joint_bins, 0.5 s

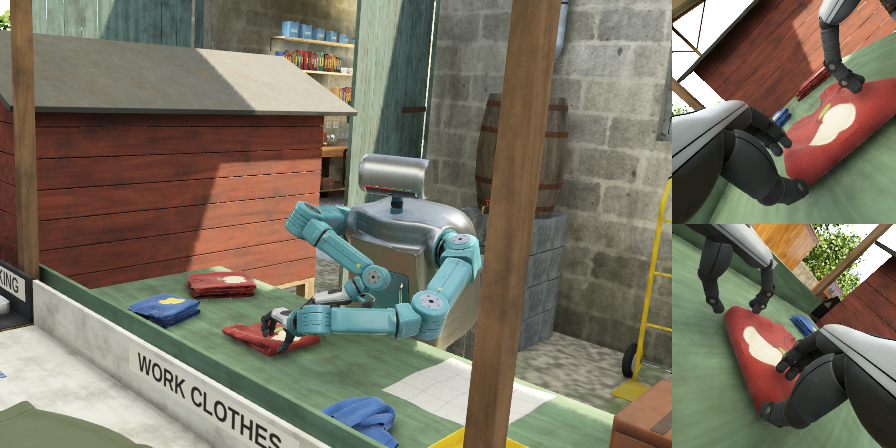R joints 118 -18 -111 95 81 -115 157, 453 18 47, 19 -22 -96, 62 -73 29, 41, tips 15 19 124, 21 75 125, 4 76 125. L joints 84 25 -69 63 131 -63 -76, 598 22 46, -4 -49 -87, 7 87 -49, 43, tips 15 -18 124, 21 -76 126, 4 -76 126. Torso joints 169. Base. Camera 1670 1322 718, -68 -70 -20, -72 69 6

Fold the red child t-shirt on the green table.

115 128 123 125 117 128 130 111 128 128 128 128 128 128 128 128 128 122 124 128 122 127 129 121 116 128 128 128 128 128 128 128 128 128 128 128 128 128
